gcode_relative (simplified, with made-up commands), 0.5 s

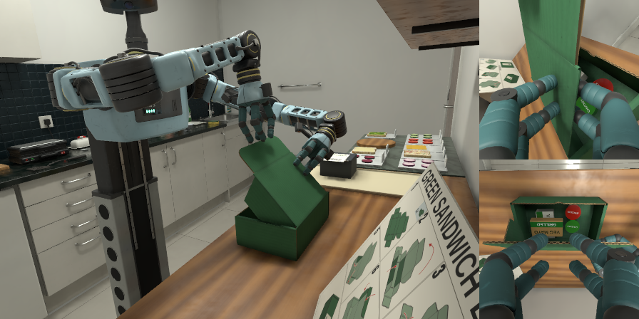R 459 6 1113, 17 -1 -98, 1 100 -1, 23, tips 19 -20 131, 19 20 131, -19 20 131, -19 -21 131. L 538 84 1009, -20 -88 -43, -64 44 -62, 2, tips 19 10 128, 19 -9 128, -19 -5 128, -19 12 129. Base. Camera 808 -657 1247, -51 82 -25, 85 52 -6

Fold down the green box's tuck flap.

T1 G91 G1 X-22.5 Y0.2 Z-39.6 A0.1 B-3.4 C0.4 S23.2
T2 G91 G1 X0.0 Y0.0 Z0.0 A0.0 B0.0 C0.0 S0.0
